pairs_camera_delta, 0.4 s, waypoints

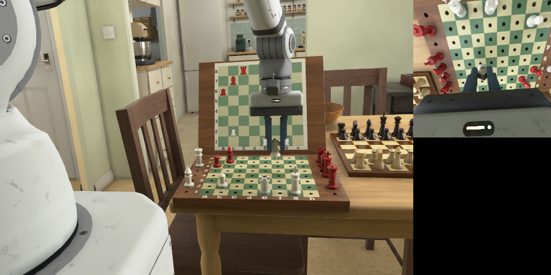R 159 17 767, 6 96 26, -98 1 18, 19. Base. Camera 1075, -7 -96 -27

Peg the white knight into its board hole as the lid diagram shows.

position x=+9 y=+22 z=+10 rotation rx=+0.2 ry=+0.1 rz=-0.2 grip=-19
